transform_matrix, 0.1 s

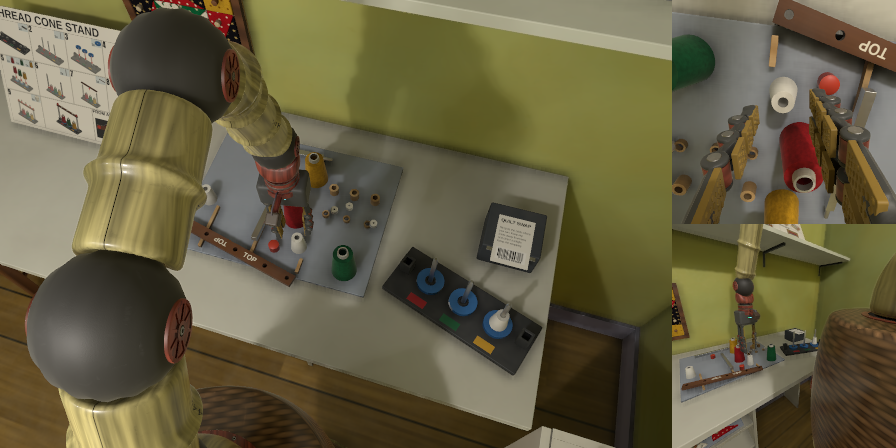R 552 -134 931, -1 0 -100, 26 97 0, 46. Base. Camera -15 -197 1931, 49 -2 -87, -13 -99 -4
matrix: -0.965 0.262 -0.006 0.552 0.262 0.965 -0.003 -0.134 0.005 -0.005 -1.000 0.931; gripper: 0.046
base: 0.000 0.000 0.000

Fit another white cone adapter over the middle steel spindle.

matrix: -0.970 0.243 0.007 0.552 0.243 0.970 -0.003 -0.134 -0.007 -0.001 -1.000 0.917
base: 0.000 0.000 0.001
